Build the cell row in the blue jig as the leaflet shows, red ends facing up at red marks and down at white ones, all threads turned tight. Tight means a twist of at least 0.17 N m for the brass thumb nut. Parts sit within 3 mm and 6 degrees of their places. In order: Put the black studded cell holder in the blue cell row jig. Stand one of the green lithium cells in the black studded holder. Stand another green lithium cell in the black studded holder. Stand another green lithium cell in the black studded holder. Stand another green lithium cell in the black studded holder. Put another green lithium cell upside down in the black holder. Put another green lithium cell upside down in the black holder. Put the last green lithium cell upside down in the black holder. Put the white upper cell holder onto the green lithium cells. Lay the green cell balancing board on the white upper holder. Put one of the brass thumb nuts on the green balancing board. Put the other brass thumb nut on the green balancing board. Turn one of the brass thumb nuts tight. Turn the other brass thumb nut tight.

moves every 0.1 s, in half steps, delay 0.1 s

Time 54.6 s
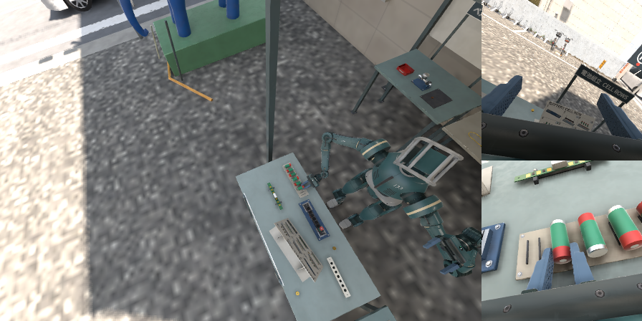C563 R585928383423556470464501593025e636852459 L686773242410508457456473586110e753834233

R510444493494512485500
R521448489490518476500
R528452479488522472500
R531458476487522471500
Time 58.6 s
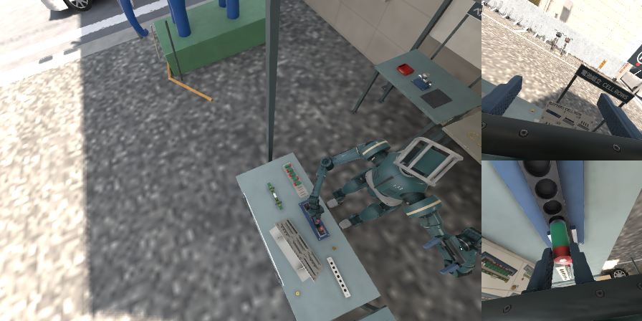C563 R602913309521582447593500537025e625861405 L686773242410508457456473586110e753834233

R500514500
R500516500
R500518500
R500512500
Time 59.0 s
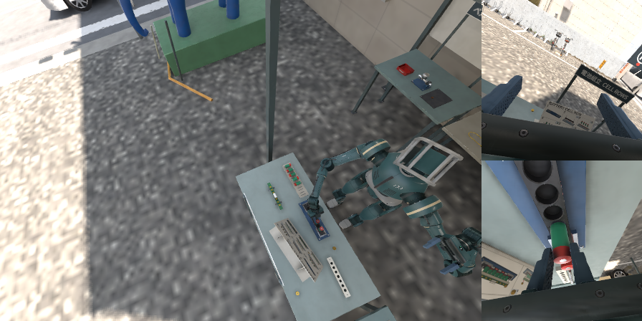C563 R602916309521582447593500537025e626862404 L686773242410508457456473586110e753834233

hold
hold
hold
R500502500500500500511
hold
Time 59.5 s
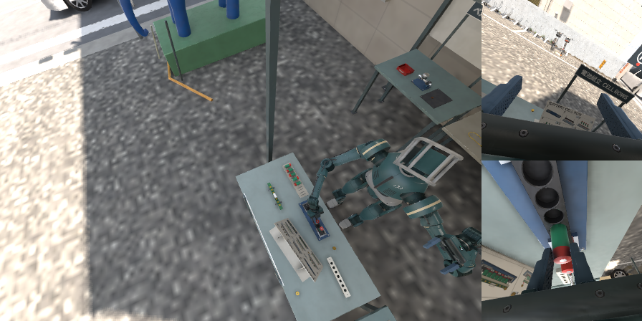C563 R602917309521582447593500537025e626862404 L686773242410508457456473586110e753834233

hold
hold
R499486503501498502500
R497460508
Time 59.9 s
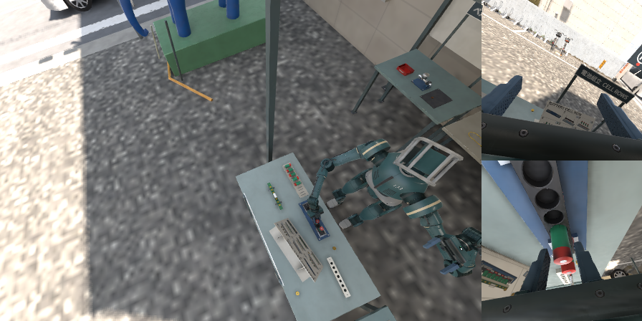C563 R602917309521582447593500537036e626862404 L686773242410508457456473586110e753834233

R494448522504494509500
R491454541509484520500e478464535
R490468554511478526500e479460544
R490482563512478528500e485470547
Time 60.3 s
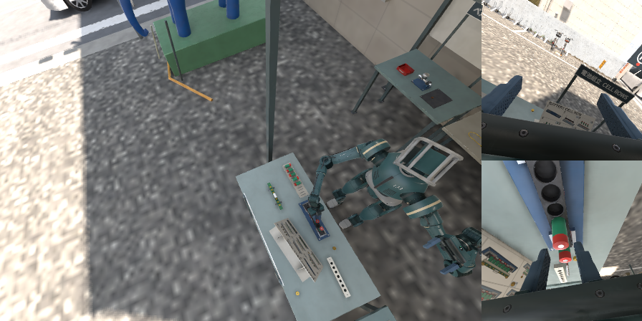C563 R601907315516586452589508544036e622855412 L686773242410508457456473586110e753834233

R490490567513478529500
R490494569514476529500
R490498569514478529500
R490502569513478529500
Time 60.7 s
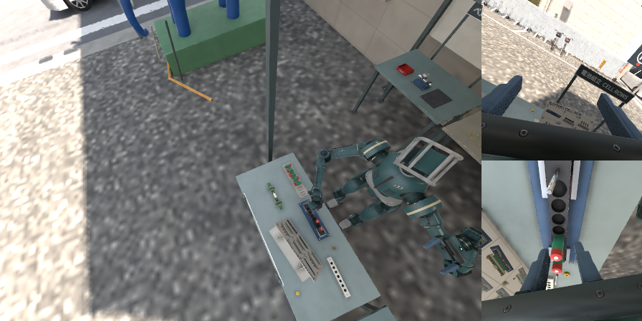C563 R599905329504593462578521559036e620851423 L686773242410508457456473586110e753834233

R488504570512478528500
R488504570512478528500
R490504567514478529500
R490504567514476529500
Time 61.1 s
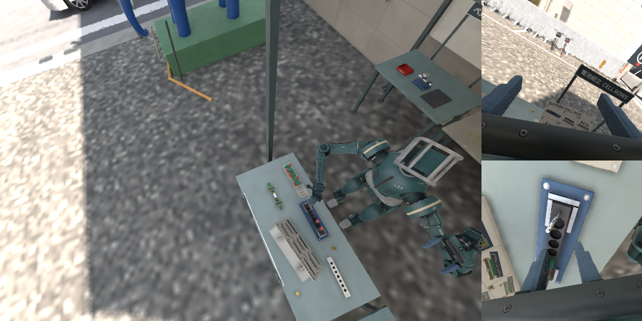C563 R596906342491595469564529571036e621849432 L686773242410508457456473586110e753834233

R488506568513476529500
R487506571513478529500
R488508570513478529500
R490508567512478528500
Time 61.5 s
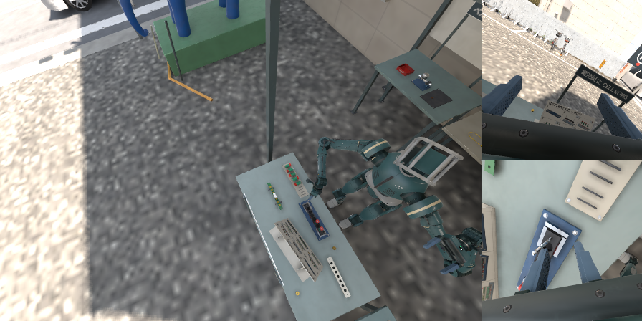C563 R594907359472593476541534585036e625845447 L686773242410508457456473586110e753834233

R489508566512478528500
R487508566514478529500
R487508566514478529500
R487510566513478529500
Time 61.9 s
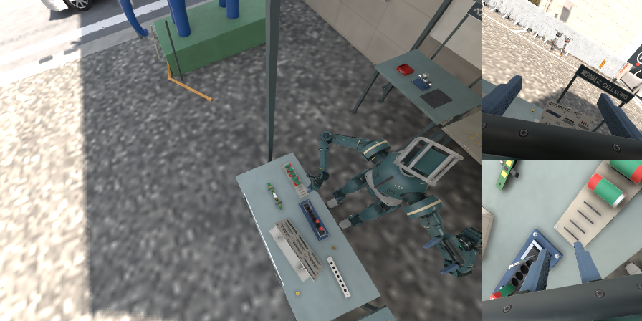C563 R591908371458588479522532592036e630844455 L686773242410508457456473586110e753834233

R487510566513476529500
R488510564513478529500
R487512562513478529500
R485514563513478529500
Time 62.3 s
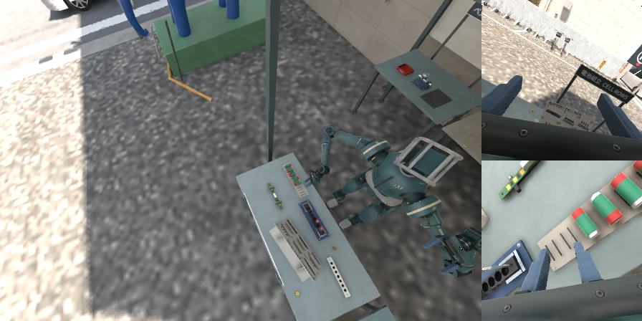C563 R589910385443580479499525597036e637842466 L686773242410508457456473586110e753834233

R484516564513478529500
R482518560513478529500
R482522555513478529500
R480526550512478528500
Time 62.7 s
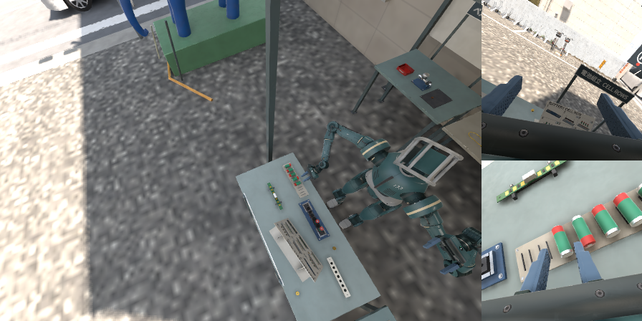C563 R585914400430566475477512597036e647840475 L686773242410508457456473586110e753834233

R481526536510482524500
R482524519508486518500
R489518505505492511500
hold
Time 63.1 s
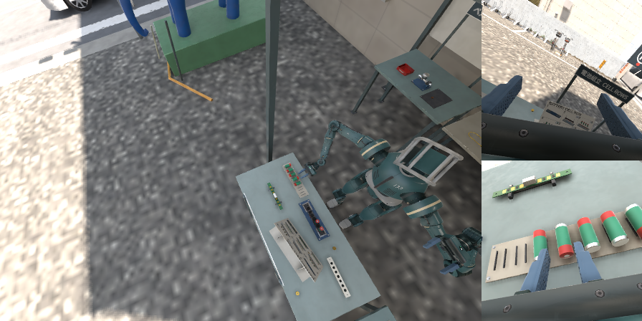C563 R581920406423557470464501593036e648842476 L686773242410508457456473586110e753834233

hold
hold
R492512497500498500500
R484526494e485514485
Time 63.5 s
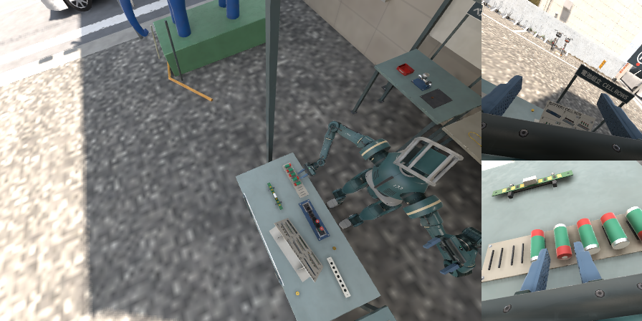C563 R581920406423556470464500593036e648842476 L686773242410508457456473586110e753834233

R483530492e481516480
R484526494498500501500
R490522496
R492516497
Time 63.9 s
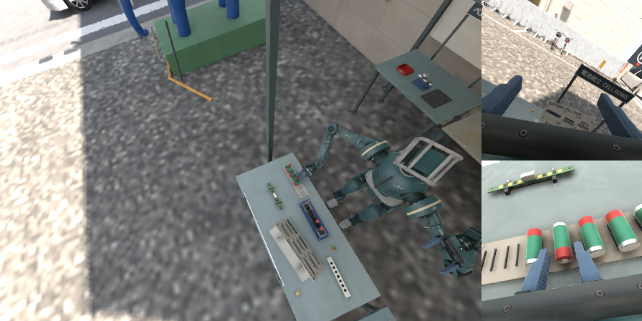C563 R578926405423556469463501593036e645845472 L685773242410508457456473586110e753834233

R497510497
hold
hold
R500500500500500500481
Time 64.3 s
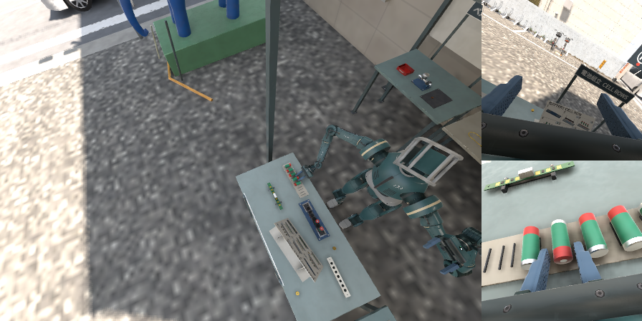C563 R577928404423556469463501593036e645847471 L686773242410508457456473586110e753834233

hold
hold
hold
hold
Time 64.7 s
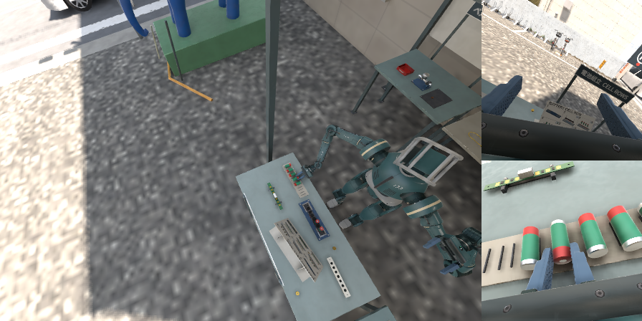C563 R577928404423556469463501593025e645847471 L686773242410508457456473586110e753834233

hold
R502476499499502498500
R503452497497504493500
R510442493494512485500
R522446484490518476500
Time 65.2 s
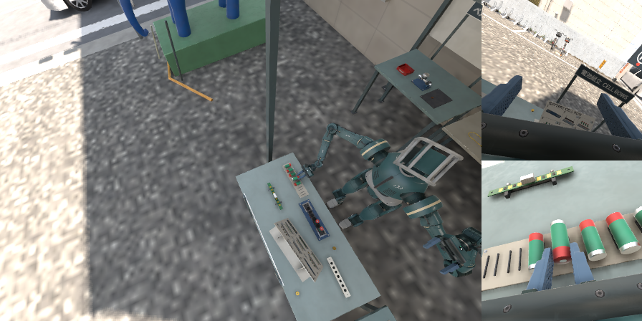C563 R577922404424558470465504594025e645844473 L685773242410508457456473586110e753834233

R531452476488522472500
R535456470487522471500
R537462465487522471500
R536464461487522471500
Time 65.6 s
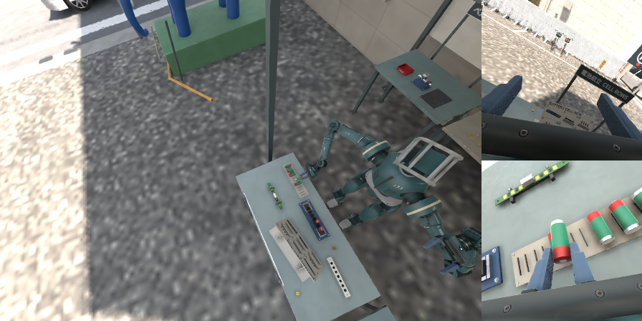C563 R584912399434571475483517597025e645838474 L686773242410508457456473586110e753834233

R536468457487522471500
R536470452487522471500
R533472449487524471500
R531474445487522471500
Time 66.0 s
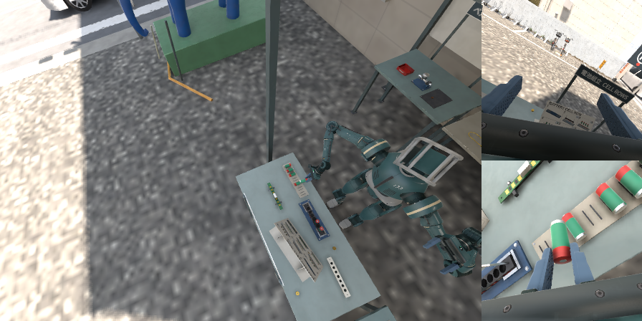C563 R593904388448583479507529595025e640837470 L686773242410508457456473586110e753834233

R528478443488522472500
R524480440486522473500e462498457
R522482439486522471500e464498457
R519484438487522471500
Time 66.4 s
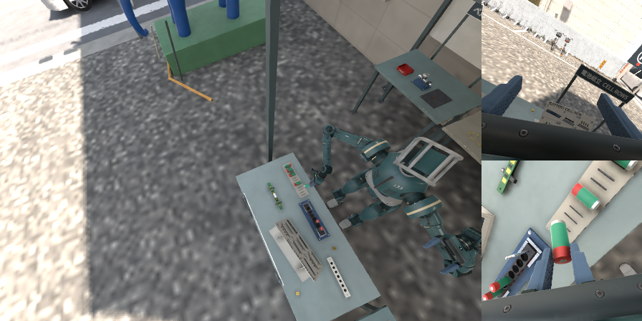C563 R598900377461589478525534591025e634837463 L686773242410508457456473586110e753834233

R518490434487522471500
R515492433487522471500
R510496433487522471500
R506498432486522471500
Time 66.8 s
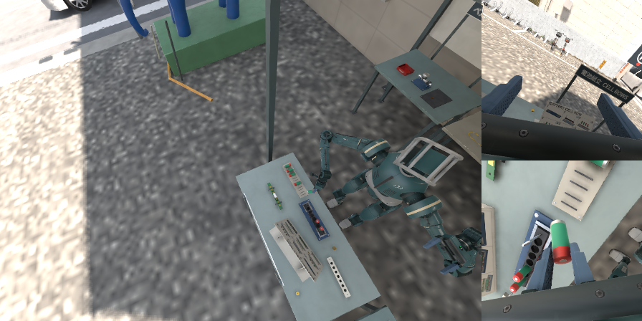C563 R601898363478594474547533582025e627839453 L686773242410508457456473586110e753834233

R503502431486522473500
R501504430488522472500
R499508431487522471500
R496510434486522471500
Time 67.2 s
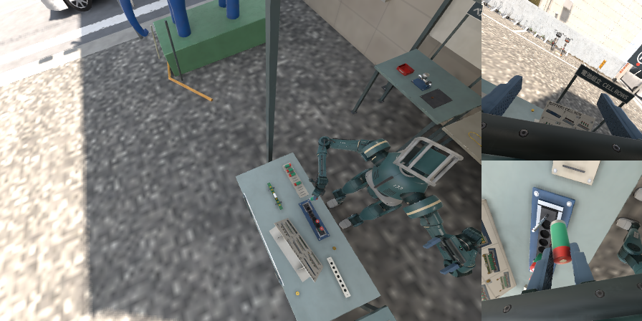C563 R602899348493594468566528569025e622842441 L686773242410508457456473586110e753834233

R492514436486524471500
R490516437488524472500
R489522437488522472500
R486526441488522472500
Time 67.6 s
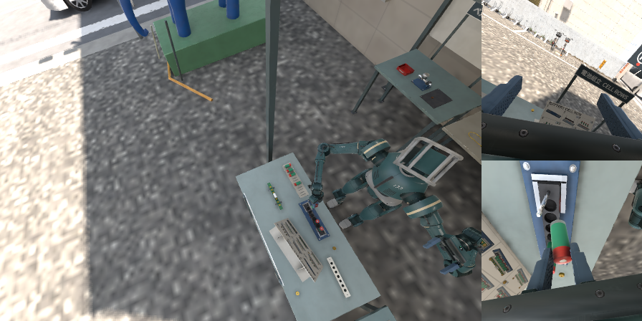C563 R600902335508591459582518554025e620848430 L686773242410508457456473586110e753834233

R484530446486522473500
R485532454487520475500
R492532471491516480500
R496526484494512485500e506514482
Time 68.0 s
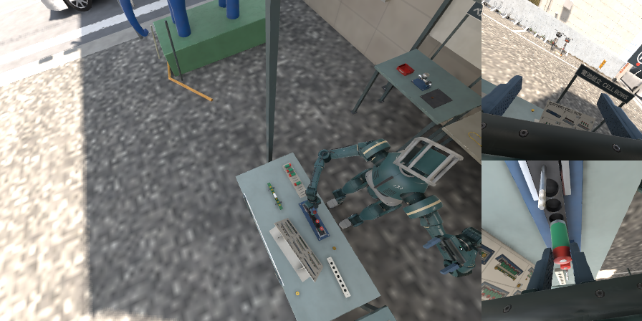C563 R597910323519584449592503539025e622856418 L685773242410508457456473586110e753834233

R498514494
hold
hold
hold
R500506500
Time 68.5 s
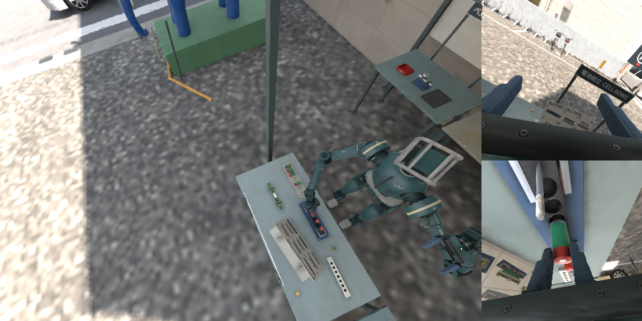C563 R597912322520582447593501537025e622856417 L686774242410508457456473586110e753834233

R500514500
R500518500
R500516500
R500516500
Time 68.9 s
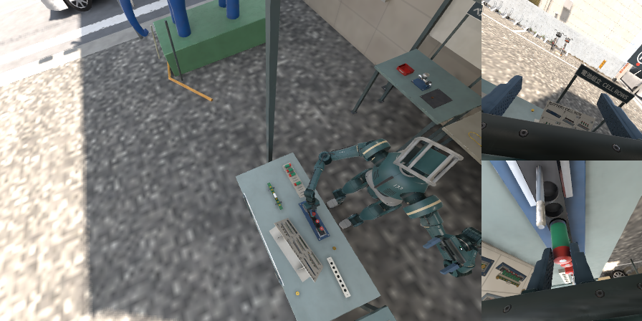C563 R597914322520582447593501537025e623858417 L685773242410508457456473586110e753834233

R500516500
R500510500
hold
hold
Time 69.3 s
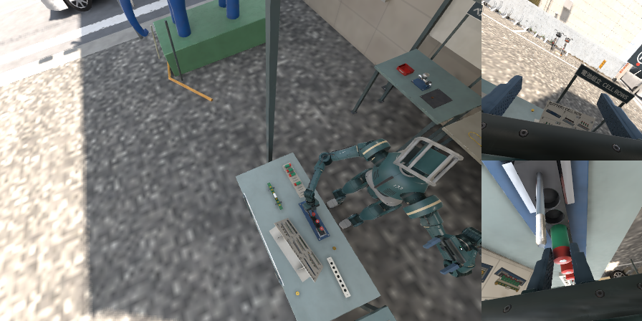C563 R597917322520582447593501537025e623859416 L685773242410508457456473586110e753834233

R500502500500500500511
hold
R500500500
hold
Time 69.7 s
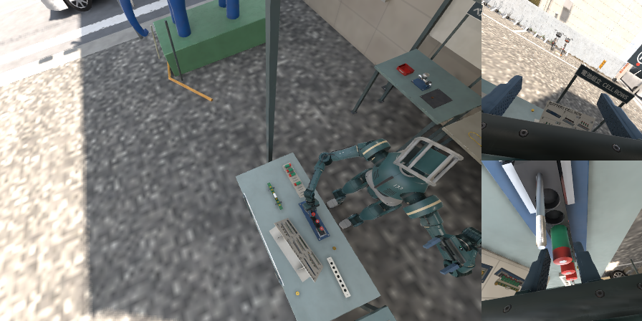C563 R597917322520582447593501537036e623859416 L686773242410508457456473586110e753834233

R499484503
R495460509501500502500
R492444523500494511500
R489442541497486523500
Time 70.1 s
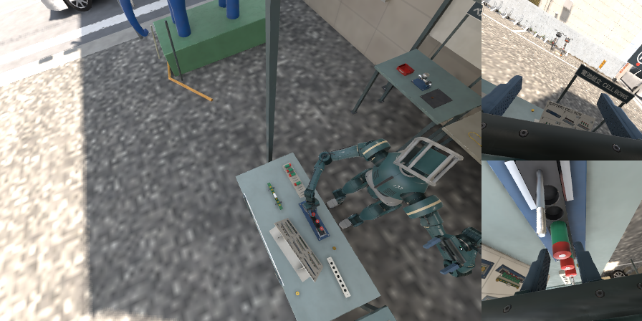C563 R596913323520582447593502537036e623857417 L685773242410508457456473586110e753834233

R487452557495482530500
R484462570497482534500e501468578
R485474576500480535500
R485480578501480534500
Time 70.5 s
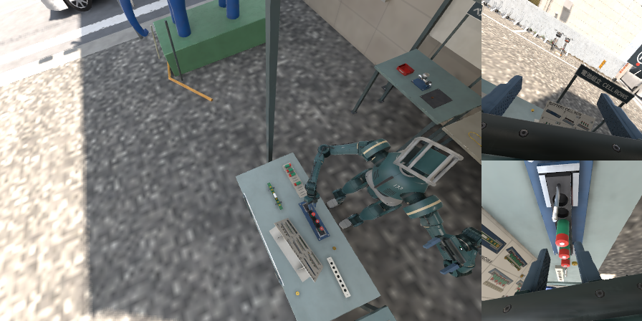C563 R593902337506585447584524548036e623850436 L686774242410508457456473586110e753834233

R486484580503480532500
R484488581503480533500
R484492581503480533500
R483494583505480533500
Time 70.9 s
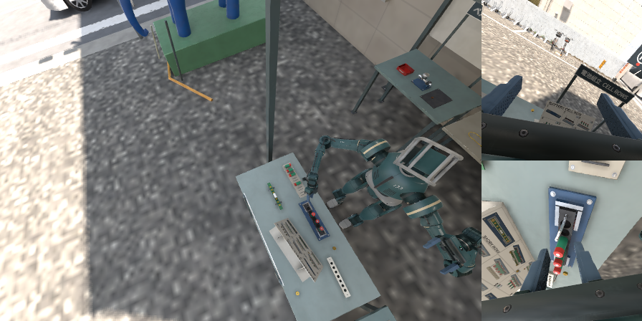C563 R590899354492586449568542560036e628846452 L686773242410508457456473586110e753834233

R482496581507480532500
R484500581510480533500
R485502582510480533500
R483504583510480533500
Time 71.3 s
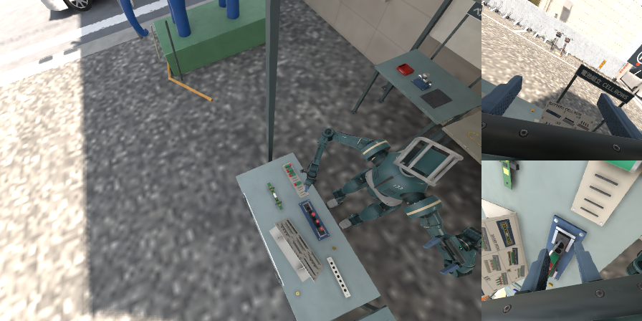C563 R587898369481585451549552570036e634843462 L686773242410508457456473586110e753834233

R483506583511480532500
R483508583513480531500
R484510581513482531500
R483512583513482531500
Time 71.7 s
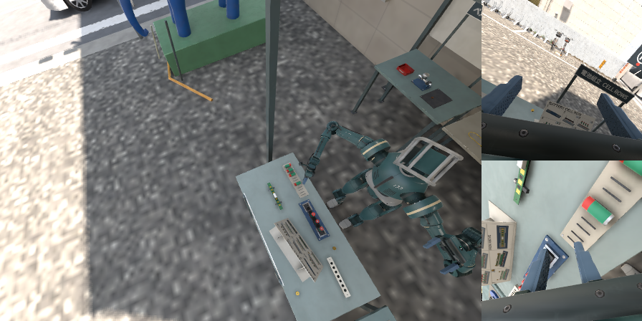C563 R583900389466582455522554581036e646837475 L686773242410508457456473586110e753834233

R482514581515482531500
R481516582517482530500
R482518580519482529500
R482522581520482531500
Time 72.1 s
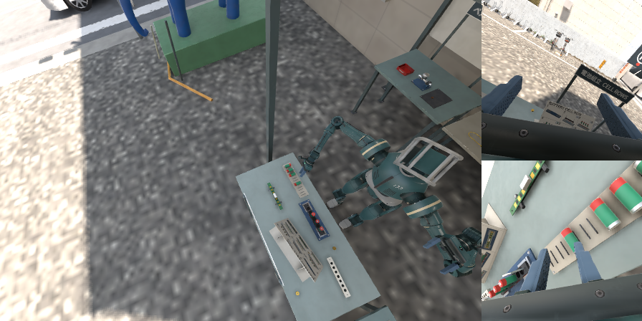C563 R580902404455579458502548588036e652833480 L686773242410508457456473586110e753834233

R481524578520484531500
R481526578521486528500
R478530577523486527500
R477532575523486529500
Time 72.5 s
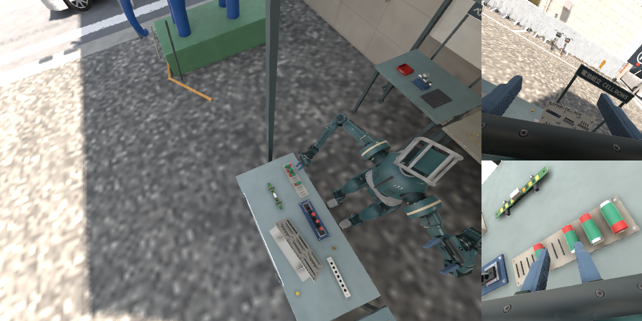C563 R575908423442573464480530593036e658829484 L686773242410508457456473586110e753834233

R479534568523486527500
R481536554520488522500
R480534541519490520500
R481532528518492516500
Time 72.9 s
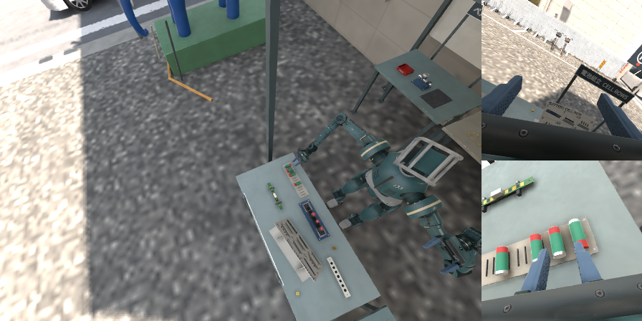C563 R571915435433567468468513594036e658831484 L686773242410508457456473586110e753834233

R483528516512494512500
R488518507508496508500
hold
hold
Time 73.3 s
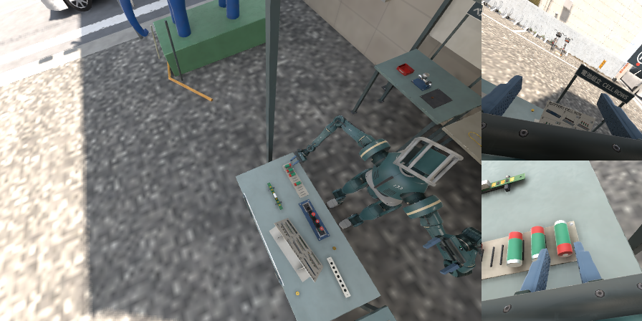C563 R568921439428563471463501593036e657836482 L685773242410508457456473586110e753834233

hold
R492512497
R484524494
R483530492
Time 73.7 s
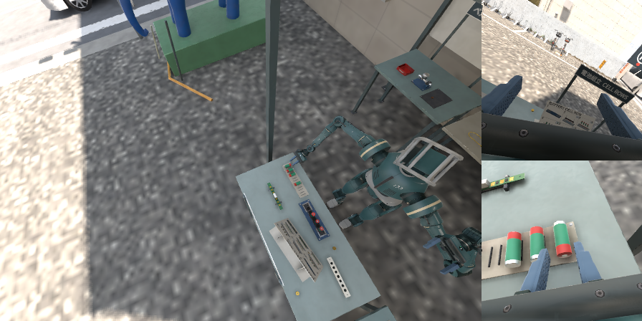C563 R567922438428563471463500593036e656839481 L686773242410508457456473586110e753834233

R484526494
R490520496
R492514497
R497510497
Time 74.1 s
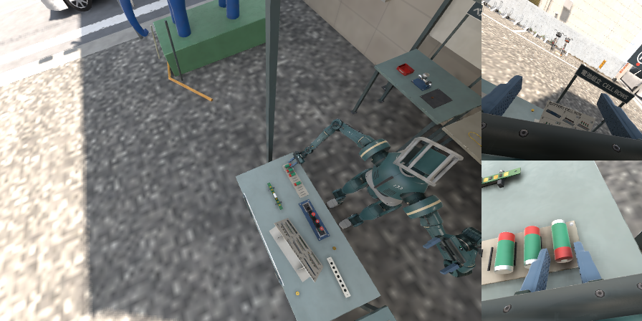C563 R564927437428563471463500593036e654843479 L686773242410508457456473586110e753834233

hold
R501502502
R501502502501500502480
hold
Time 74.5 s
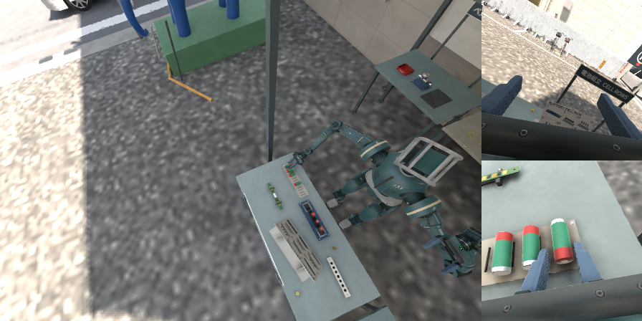C563 R564928437428563471463500593036e654844479 L686773242410508457456473586110e753834233

hold
hold
hold
hold
R498472496
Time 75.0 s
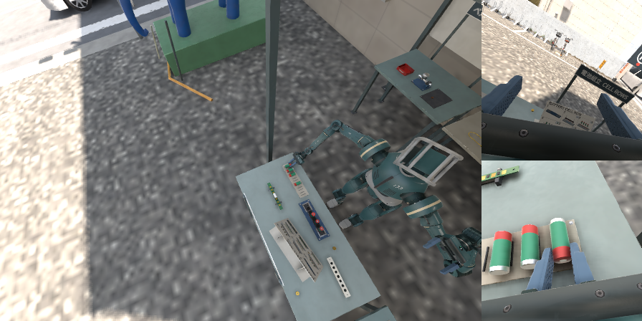C563 R564929437428563472463500593025e654845479 L686773242410508457456473586110e753834233

R500444489
R506428467
R513428438
R518436419
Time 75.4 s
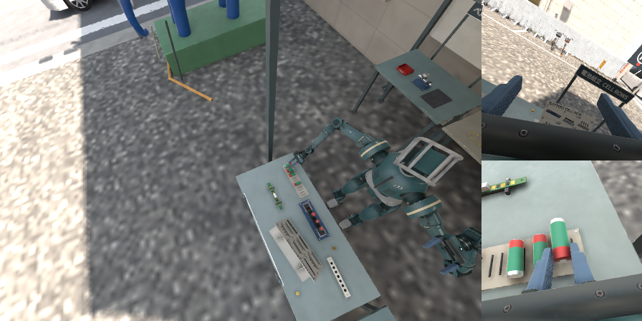C563 R564919434428563472463500593025e654837480 L686773242410508457456473586110e753834233

R520446409497500499500
R520456409493502494500
R519460412489506489500
R516472426482508484500
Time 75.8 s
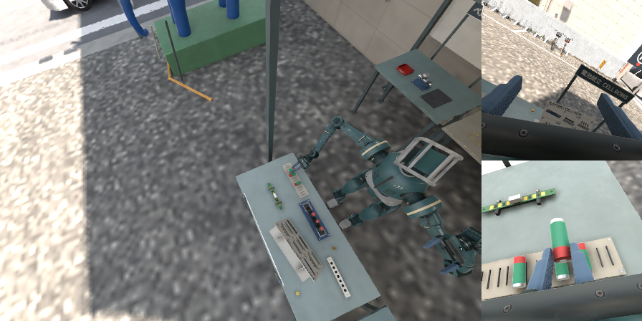C563 R568907416429564471464502593025e652834480 L686773242410508457456473586110e753834233

R514480440475510478500
R512484451474512474500
R513484453476512473500e490510491
R515484453476512473500e486510487
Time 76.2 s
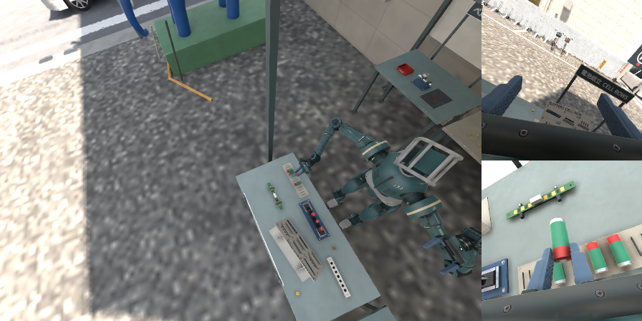C563 R572902402437569466473521594025e648835477 L685773242410508457456473586110e753834233

R515488454477514473500
R513484453477516473500
R513486453479514472500
R511486454482514473500
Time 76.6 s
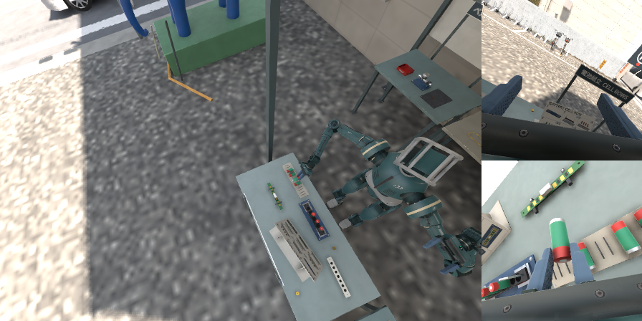C563 R575899391449575458491543590025e644837473 L686773242410508457456473586110e753834233

R513486453482516473500
R513486453481516471500
R513488453483516470500
R515488453485516469500
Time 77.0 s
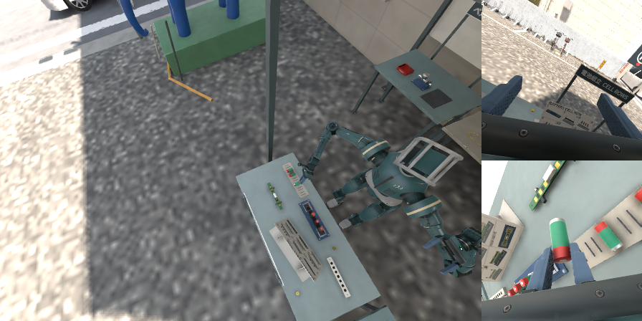C563 R578896382459579454508554584025e641839470 L686773242410508457456473586110e753834233

R515486453487516469500
R515486453487516469500
R513488453487516469500
R513488453489518468500
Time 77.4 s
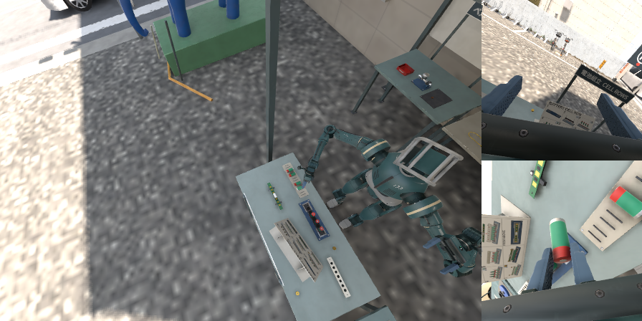C563 R581893372472582449531558576025e635841464 L686773242410508457456473586110e753834233

R515488453489518468500
R515488453491516469500
R515490453493516468500
R515490453493516468500
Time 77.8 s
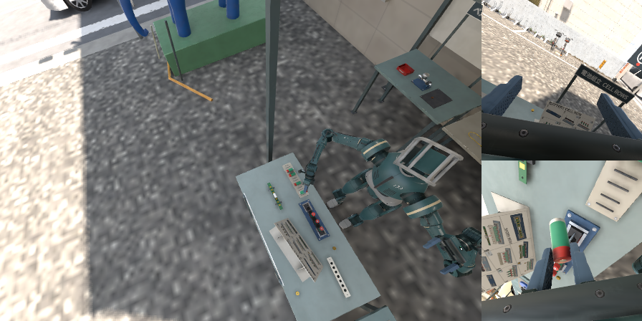C563 R584891362485582445553553566025e631843457 L686773242410508457456473586110e753834233

R515490453492518466500
R513490453495518467500
R513492453497516467500
R515496453499516466500e481504456
